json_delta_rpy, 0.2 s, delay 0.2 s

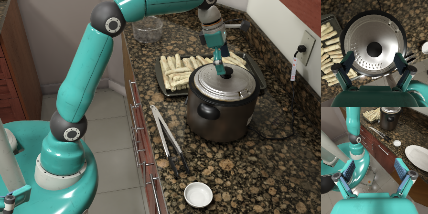R 340 -52 391, -31 80 -52, 93 36 0, 96. L 248 675 251, 31 19 -93, 53 -85 0, 96. Camera 770 -96 866, -55 51 -66, 68 74 2

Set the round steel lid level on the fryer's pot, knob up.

{"left": {"position": {"x": -27.5, "y": -16.7, "z": 16.4}}}
